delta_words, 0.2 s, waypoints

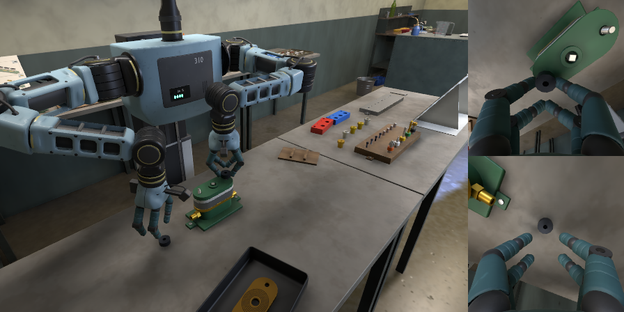R -203 487 527, -11 99 2, -19 0 -98, 37, tips 19 -27 131, 19 27 131, -19 27 131, -19 -27 131. L -32 435 699, 0 99 11, -100 0 -1, 21, tips 18 18 130, 19 -19 130, -19 -6 126, -19 4 126. Base. Camera 554, -1 49 87, 100 2 0

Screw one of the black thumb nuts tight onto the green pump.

R near 1t500500500i500500500m500500500r500500500 L right 11 near 5 cw 36 close 15t500477490i500535481m500518489r500482489 B500500500
